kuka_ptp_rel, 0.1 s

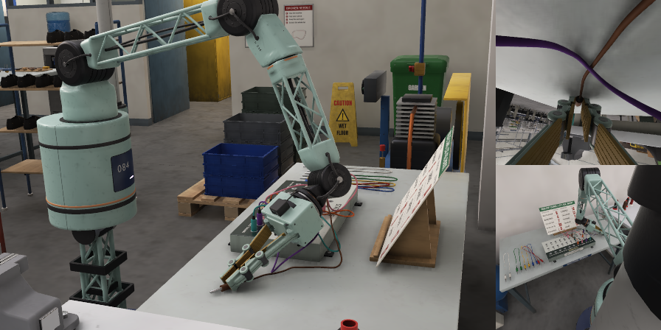R joints 15 73 83 -60 70 -23, 699 -461 25, -49 -72 -50, 83 -56 0, 13. Torso joints 235. Base. Camera 1190 -1620 633, -35 90 -26, 94 35 -4

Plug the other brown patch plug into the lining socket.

PTP_REL {A1 0.23, A2 -1.97, A3 1.80, A4 0.20, A5 -1.41, A6 0.14}
GRIP(7.5)
